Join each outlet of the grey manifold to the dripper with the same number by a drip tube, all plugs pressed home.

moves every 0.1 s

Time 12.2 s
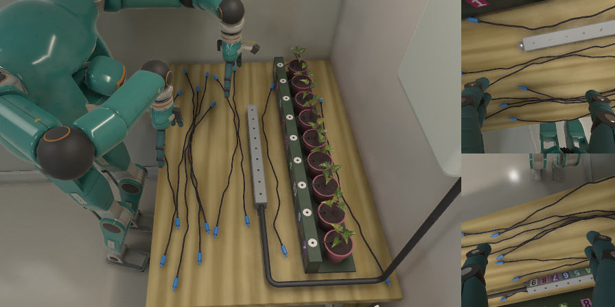C551 R456705426499600500519500598126t500425646i512574647m488574647e427632359 L499703493500600499481499402126t500575645i512426647m488426647e465668557

hold
R500499500 L500498500
R500498500e502502498 Le504502501
R500498500e506505496 L500498500e508506501
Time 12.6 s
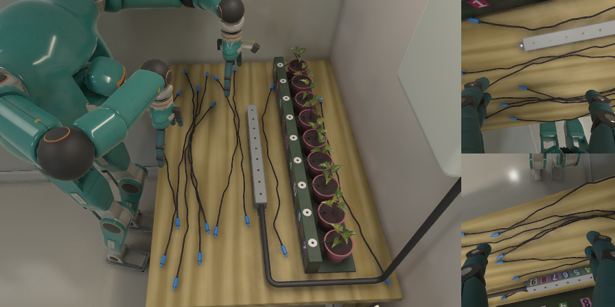C551 R456704426499600500519500598126t500425646i512574647m488574647e428632359 L499703493500600499481499402126t500575645i512426647m488426647e466668557

Re509509495 Le511511501
R500497500500500499500e509510494 L501496500500500499500e513511501
R500497500e509512494 Le514513500
Re509514495 Le515514499
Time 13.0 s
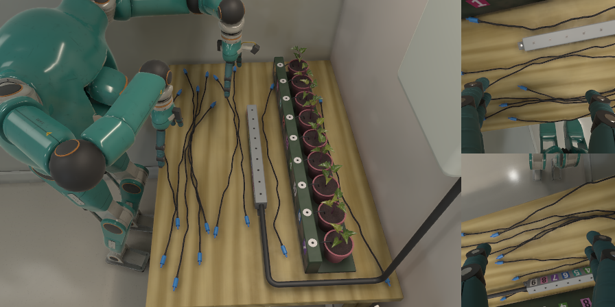C551 R456704426499600500519500598126t500425646i512574647m488574647e432637356 L499703493501600499481499402126t500575645i512426647m488426647e471674557

R500498500e508515496 Le514510500
R500499500e508515497 Le513505501
Re506515498 L500499500e511502502
R500500500e506514499 Le509502502
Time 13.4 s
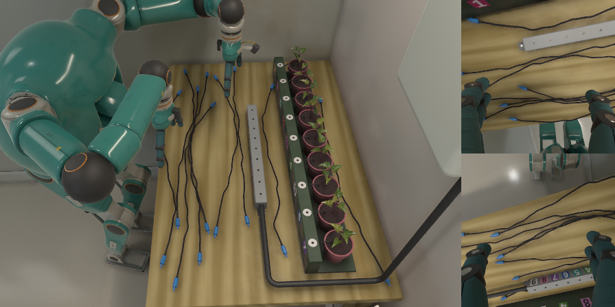C551 R456704426500600500519500598126t500425646i512574647m488574647e435644355 L499703493501600499481500402126t500575645i512426647m488426647e477677557

R500500500e504512499 Le506501501
R500501500e503509500 L500501500e504501500
R500501500e502506500 Le503501500
Re502505501
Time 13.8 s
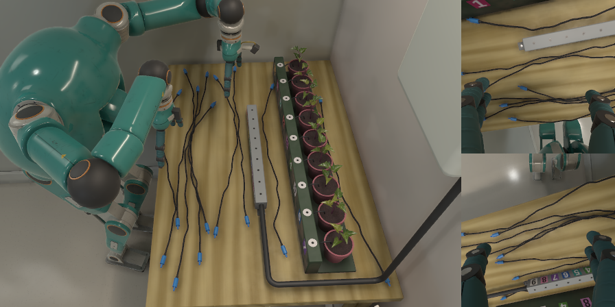C551 R456704426500600500519500598126t500425646i512574647m488574647e436648354 L499703493501600499481500402126t500575645i512426647m488426647e479678558

hold
hold
hold
hold
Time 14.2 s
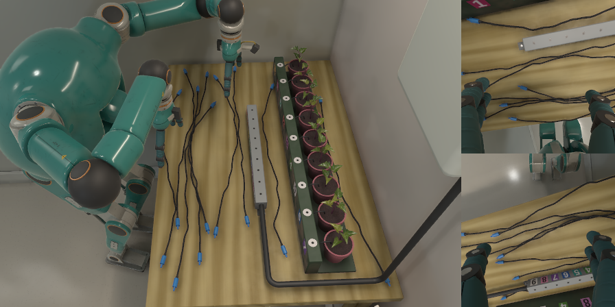C551 R456704426500600500519500598126t500425646i512574647m488574647e436649355 L499703493501600499481500402126t500575645i512426647m488426647e479678558

hold
B501499501
B505495503
L501501499 B510490506
B516485509
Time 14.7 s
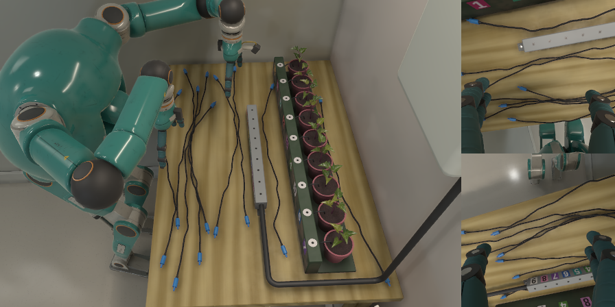C551 R457704426500600500518500598126t500425646i512574647m488574647e439649353 L499703492501600499482499402126t500575645i512426647m488426647e480678556

B521480513
B525475516
B529472518
L500500499 B532469519
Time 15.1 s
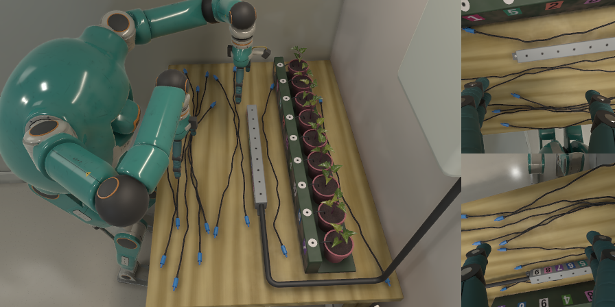C551 R468704417500600500514500599126t500425646i512574647m488574647e453649344 L508703485501600499487499401126t500575645i512426647m488426647e484678549

B535467521
B536466522
B537465522
B537465522
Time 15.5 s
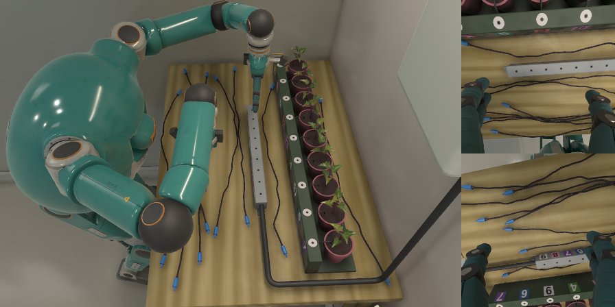C551 R485704405500600500507500600126t500425646i512574647m488574647e474649332 L519703476501600499493499400126t500575645i512426647m488426647e492678538

B536466522
B534468521
B531470520
B528472518
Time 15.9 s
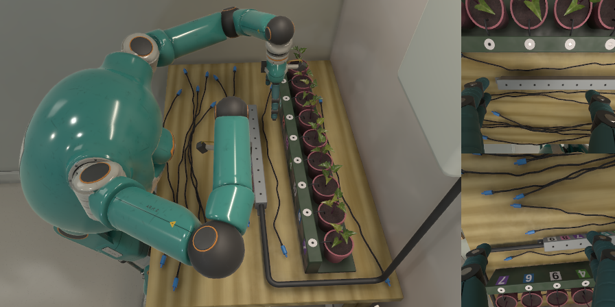C551 R500705397499600500501500600126t500425646i512574647m488574647e496649322 L530703469501600500499500400126t500575645i512426647m488426647e500678529

B525476515
B520481512
B515485509
B510490506
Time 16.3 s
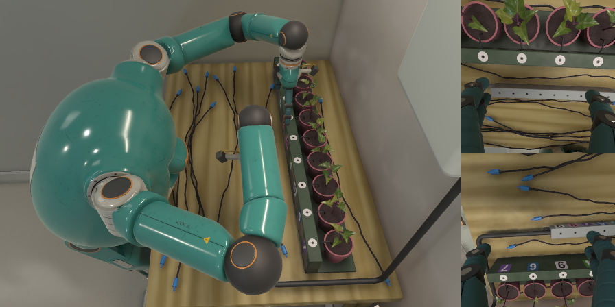C551 R512705390499600500497500600126t500425646i512574647m488574647e509649316 L539704464501600500504500400126t500575645i512426647m488426647e505678523

B505495503
hold
hold
hold
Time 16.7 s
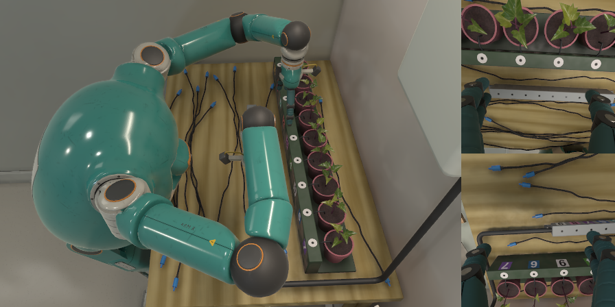C551 R513704390499600500496500600126t500425646i512574647m488574647e511649315 L540703464501600500504500400126t500575645i512426647m488426647e506678523

hold
hold
hold
hold
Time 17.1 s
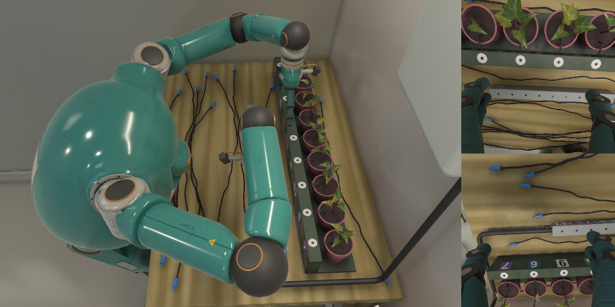C551 R513704390500600500496500600126t500425646i512574647m488574647e511649315 L540703464501600500504500400126t500575645i512426647m488426647e506678523

R500499500t500506500i500494500m500494500 L500499501495499500500t500494500i500506500m500506500e494496508
R500499500500499499500t500512500i500488500m500488500 L500499501490497500500t500488500i500512500m500512500e487493516
R500498500500498498500t500511500i500489500m500489500 L500499502484495501500t500488500i500512500m500512500e479491524
R501497500500498497500t500509499i500490499m500490499 L500499502480493501500t500490500i500511500m500511500
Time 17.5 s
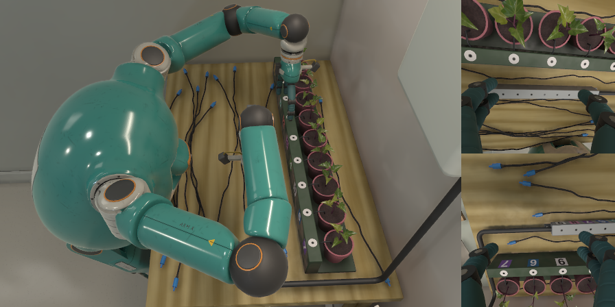C551 R513704390502600500494500600108t500437646i512562647m488562647e511648315 L540703464501598482510482402108t500563646i512438647m488438647e500676529

R501497500500498497500t500507500i500489500m500489500 L501499502477492502500t500493500i500511500m500511500
R502497500500498497500t500506500i500489500m500489500 L501499502476491503500t500495500i500511500m500511500
R504497500500497496500t500506500i500488500m500488500 L501499502475490504500t500495500i500511500m500511500e472511522
R505496500499496496500t500507500i500489500m500489500 L501499501476490504500t500494500i500511500m500511500
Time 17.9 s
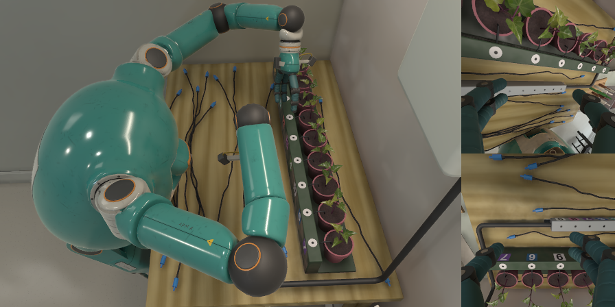C551 R515702390507600500490501600087t500444646i512549647m488549647e510647315 L540702464501585448525449418088t500556646i512451647m488451647e489680539

R505495499499496496500t500507500i500489500m500489500 L502499501476490505500t500492500i500511500m500511500
R506495499500496496500t500508500i500488500m500488500 L503500500476489506500t500492500i500511500m500511500
R508495499500495495500t500508500i500488500m500488500 L503500500477488507500t500491500i500512500m500512500
R509495499500495494500t500509500i500488500m500488500 L503499500478489508500t500491500i500512500m500512500
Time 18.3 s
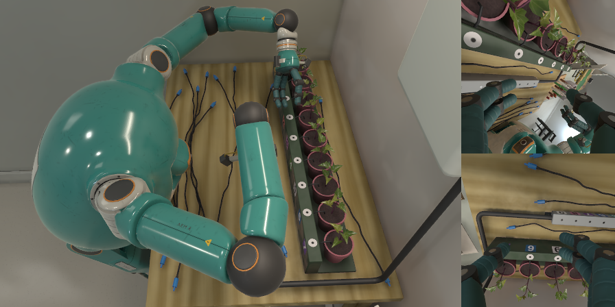C551 R518700389514599500483502599064t500454646i512535647m488535647e510647315 L542701463505562422543428446065t500546646i512464647m488464647e478687545

R510495499500494494500t500509500i500488500m500488500 L504499499478489509500t500491500i500512500m500512500
R512496499500493494500t500509500i500488500m500488500 L505500498479488510500t500491500i500513500m500513500
R513496499499492493500t500512500i500489500m500489500 L505500498479487511500t500489500i500511500m500511500
R514495499499491492500t500512500i500494500m500494500 L505499498480487512500t500488500i500506500m500506500
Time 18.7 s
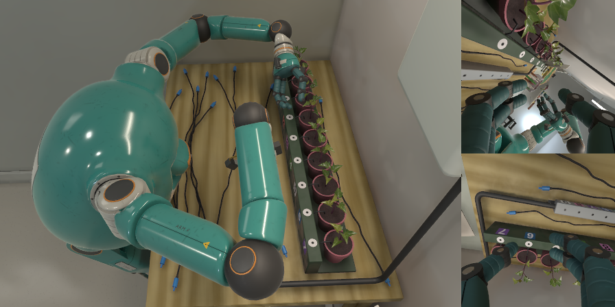C551 R524698389524597502473505596039t500466646i512522647m488522647e509647313 L544700463513535407562424480039t500535646i512478647m488478647e471695548

R515495498499490492500t500512500i500496500m500496500 L506499498480488512500t500487500i500504500m500504500
R517495497500489491500t500509500i500499500m500499500 L507499498481487513500t500490499
R519496497499488490500t500507498i500493498m500493498 L507500498482487514500t500493498i500507498m500507498
R519496497498487489500t500504500i500499500m500499500 L507499498482487514500t500496500i500501500m500501500
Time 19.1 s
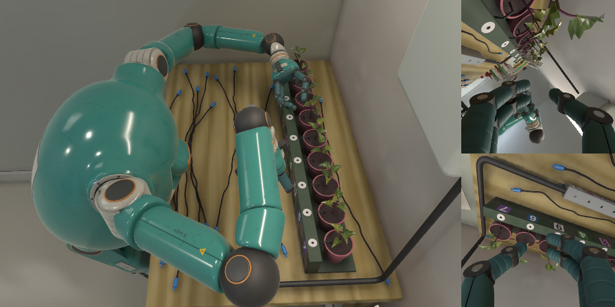C551 R532696388536593506457511590023t500477645i512517646m488517646e507648310 L547699462527512404577438514023t500523645i512483646m488483646e465704548

R520496497498485489500t500506499i500496499m500496499 L509499499482487514500t500494499i500504499m500504499
R521497496498484488500t500513496i500492497m500492497 L510500499483486515500t500487496i500508497m500508497
R522498496497483486500t500501500i500502500m500502500e489503485 L509500499483486515500t500499500i500498500m500498500
R521498496496482485500i500504501m500504501 L509499500483487515500
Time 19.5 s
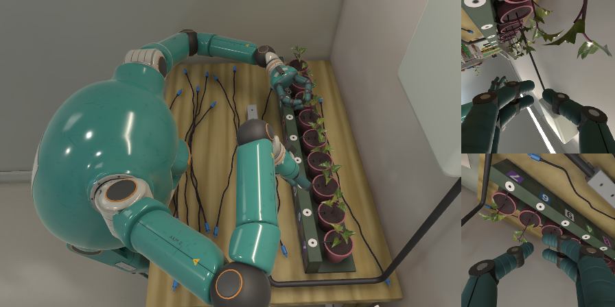C551 R540695386549586512442522578010t500485643i512513645m488513645e503650305 L551698462543498410583461540010t500514643i512487645m488487645e459710547

R521499495495481485500 L510500501484487515500
R522500494495480484500 L510500501484487515500
R521501495494480483500 L510500502484488514500
R519501495493480483500 L509500503485489513500
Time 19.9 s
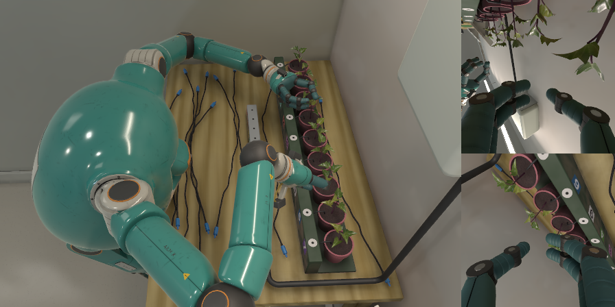C551 R550694384563574523429543556021t500480645i512518646m488518646e498653298 L556698463561488421578492562021t500520645i512481646m488481646e457713547

R518502495493481483500 L509500504486489513500
R517502495493482483500 L509500504487490513500
R516503495492482482500 L509500505487491512500
R516504495491482482500 L508501506488491512500
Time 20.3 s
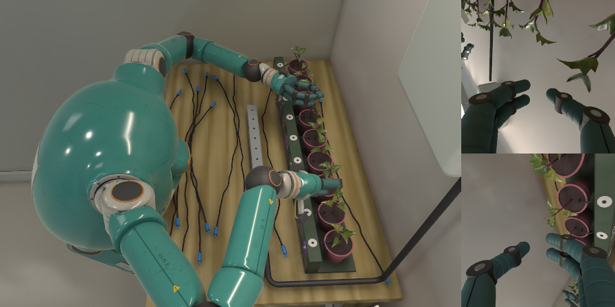C551 R559695382573558536433570525021t500480645i512519646m488519646e491657292 L561698465576487436565524572021t500520645i512481646m488481646e456712547

R515504495490483482500 L508501505488491512500
R514504495490484482500 L508501506488491511500
R514505496490484481500 L507501507488492511500
R513505495490484481500 L507501507489492511500
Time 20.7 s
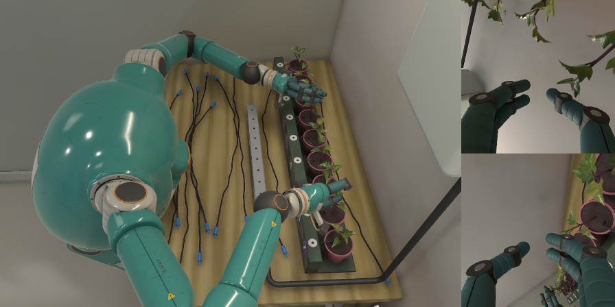C551 R565697381577545546449586501021t500480645i512519646m488519646e486660288 L564699468584490447551545573021t500520645i512481646m488481646e458711547

R512505495489485481500 L507501507490492511500
R512505495488486481500 L507502508490493512500
R512505496488487481500 L507502509490493512500
R512505496488487481500 L507501509490493512500
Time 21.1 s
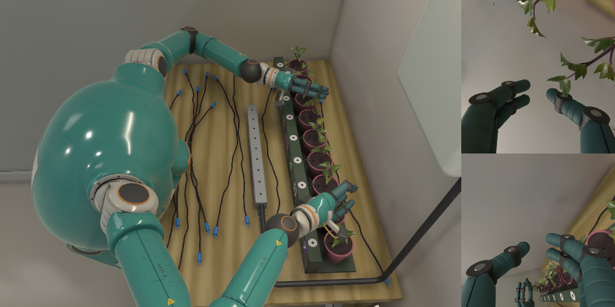C551 R571699379576531557482595473021t500480645i512519646m488519646e484664286 L568700472591500459531566569021t500520645i512481646m488481646e460708548

R511506496487487481500 L506501509490493512500
R510506496486488481500 L506502509490493513500
R510506496485488481500 L506503509491492513500
R510506496485488482500 L506502509492492513500
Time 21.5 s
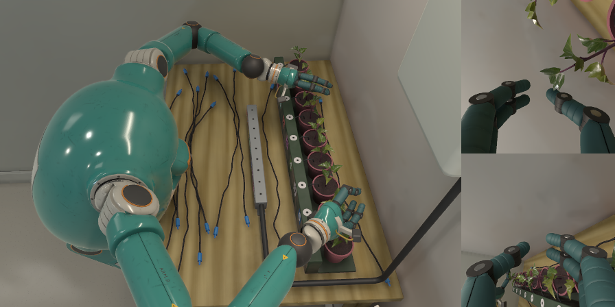C551 R575702377572523566516587452021t500480645i512519646m488519646e484669285 L571701476594513469509579561021t500520645i512481646m488481646e463703549

R509507497485489482500 L506501510491493514500
R508507497484489482500 L506502511491493515500
R508507496483489483500 L506503510492493515500
R508506496484490485500 L505502509493493514500
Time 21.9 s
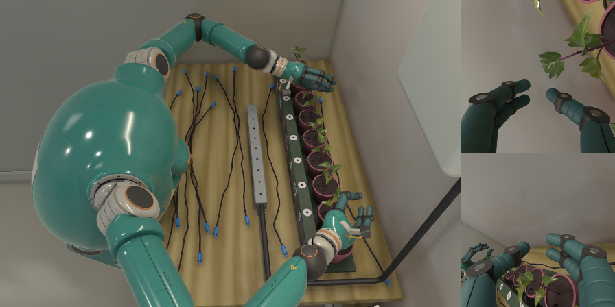C551 R579705375565523572545565439021t500480645i512519646m488519646e485674285 L573703481592530476485586550021t500520645i512481646m488481646e467695549

R505503498490494491500 L503501506496495509500
R501501500
hold
hold
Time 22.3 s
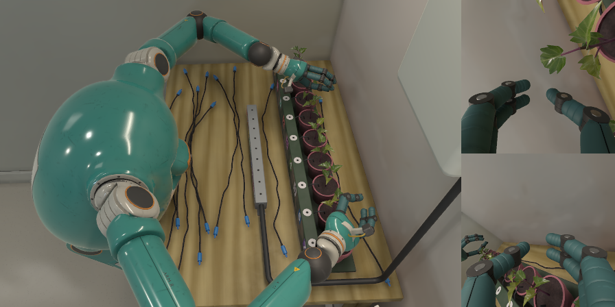C551 R579705375564524573551558437021t500480645i512519646m488519646e486675286 L573703482591535478479586547021t500520645i512481646m488481646e469693549

R503503499492496494500 L502501504497497506500
R507506498484491487500 L505503509495494513500
R508507497480489486500 L506504512494492517500
R507506497479489488500 L507505515495491518500t500502501
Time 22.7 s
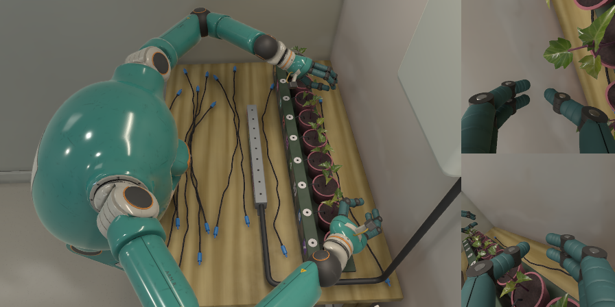C551 R581708374560529575565537434021t500480645i512519646m488519646e488675287 L574704484586548482462584539018t500517644i512481646m488481646e473690548

R506505499479489489500 L507506516495492517500t500504501
R506506500478488490500 L507508517496492517500t500506502
R506506500477488492500 L507511515497492518500t500508502
R507506499477489494500 L506512514497493518500t500509502
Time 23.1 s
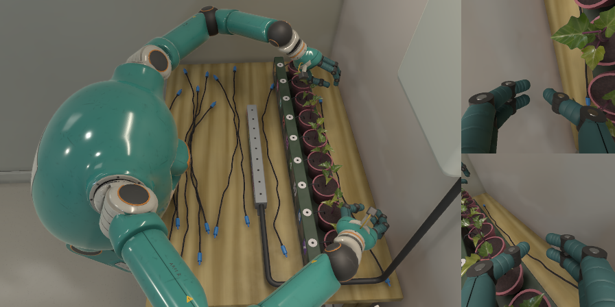C551 R583711373551548572581501442021t500480645i512519646m488519646e492670290 L577705489571570489434571525017t500515644i512481646m488481646e481686544

R506506500477488495500 L506513514497493518500t500510502
R505505501477488496500 L505513514498493518500t500511502
R505504500477488498500 L504513513499493517500t500512503
R505504501476488500500 L504514512499494517500t500512503
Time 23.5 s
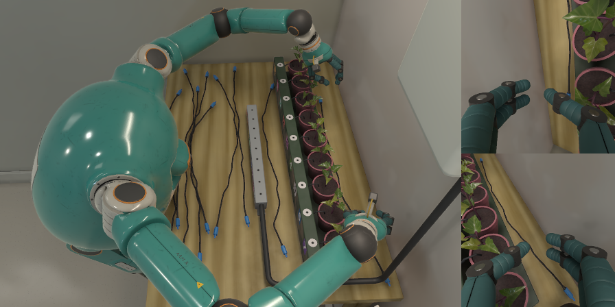C551 R585713373542566562589482459021t500480645i512519646m488519646e499665296 L578706493553584492417554516018t500517645i512481646m488481646e490684538

R505504501476488502500 L503514511499494516500t500512502
R505504501477488504500e522487526 L503514510499494516500t500512502
R504504502477487505500 L503514510500494516500t500512502
R504504502477487506500 L502513511501494515500
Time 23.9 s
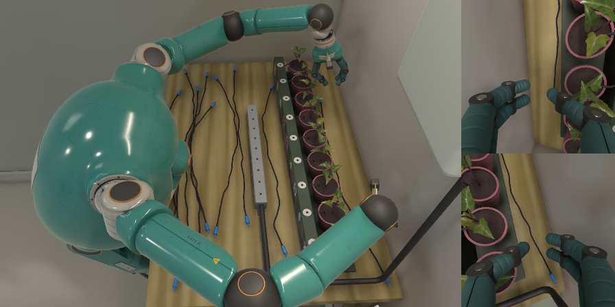C551 R587716372525589539597477488021t500480645i512519646m488519646e508660307 L580709496528596496404528506023t500521646i512481646m488481646e499682530

R503504502477488508500 L501512510501494515500
R503504502477489509500 L502510506501495514500
R503504501478489511500 L502508504502495513500t500504501
R503507500480490512500 L503509506502496513500t500501500
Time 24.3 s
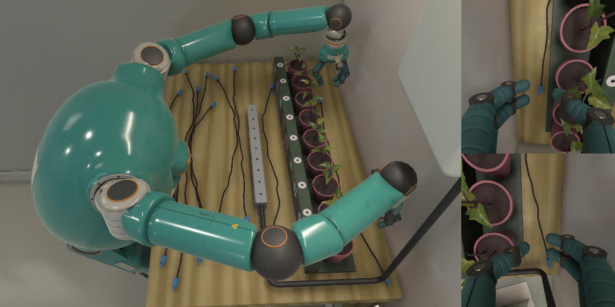C551 R588718372507599510599492511021t500480645i512519646m488519646e519658325 L580713500506600499400506498030t500529647i512481646m488481646e507679521

R505516500486494509500 L505518515501497509500t500498500
R508525499493497504500 L507529523501498504500t500493499
R507528497497499501500 L507535521t500493498
R505526498 L506533515t500494498
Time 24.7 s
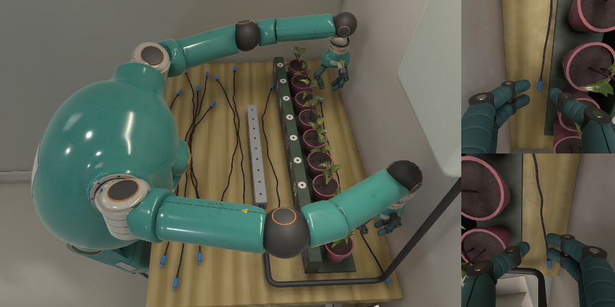C551 R590728371500600500599500516022t500480645i512519646m488519646e524663337 L583726508500600500400500496024t500522646i512481646m488481646e510681517

R504520499 L504527508t500497499
R502514500 L503520503
R501506501 L502511501
R500502500
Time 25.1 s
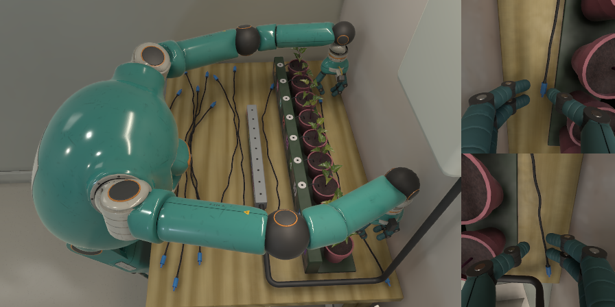C551 R591733371500600500599500516022t500480645i512519646m488519646e525666338 L584733509500600500400500496022t500520645i512481646m488481646e510685516

hold
hold
R500501500 L499506500
L498513499
L498518499
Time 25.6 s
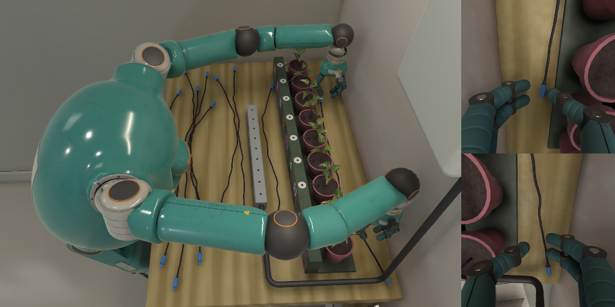C551 R591733371500600500599500516022t500480645i512519646m488519646e525667338 L583735509500600500400500496022t500520645i512481646m488481646e509687517

L498520500
L499519500
L499517499e499504501
L500513499
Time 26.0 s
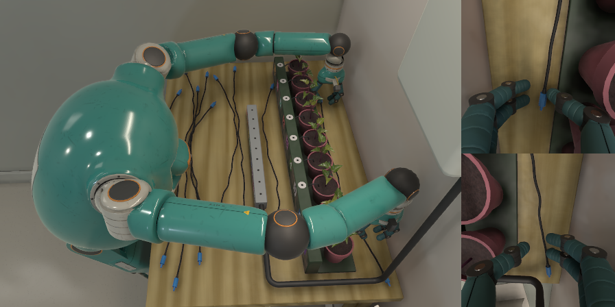C551 R591733371500600500599500516022t500480645i512519646m488519646e525666338 L583744509500600500400500496022t500520645i512481646m488481646e508690517

L500510501
L500508500500500499500
L501505500500500498500
L503503500500500497500
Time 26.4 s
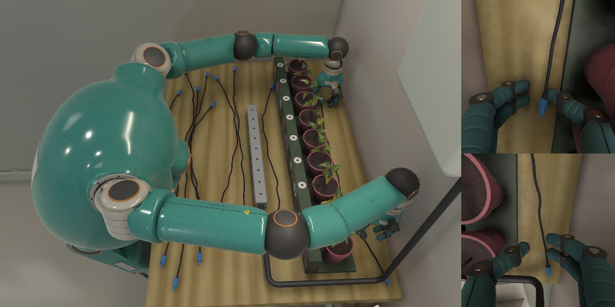C551 R591733371500600500599500516022t500480645i512519646m488519646e525666338 L583747509501600500400501496022t500521645i512481646m488481646e508691518

L505503500500500495500
L507503500500500494500t500498500
L508503499501500494500
L508503499501500494500
